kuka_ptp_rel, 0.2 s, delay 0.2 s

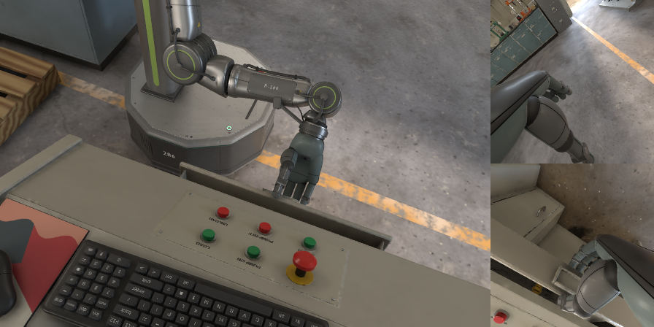R joints 8 19 88 -33 -97 -92, 464 -616 21, -5 -100 -3, -1 3 -100, 58, tips 18 20 148, 24 95 149, 4 96 149, -15 96 145, -33 90 130. L joints 10 47 118 39 -84 23, 568 451 172, 0 0 -100, -100 0 0, 114, tips 18 13 147, 25 -124 148, 5 -125 149, -15 -125 145, -33 -123 122. Torso joints 640. Camera 537 -1126 835, -17 57 -81, 93 36 6

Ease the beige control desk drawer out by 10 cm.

R: PTP_REL {A1 0.05, A2 -1.92, A3 0.58, A4 -1.97, A5 -0.50, A6 -0.39}
R: GRIP(42.9)
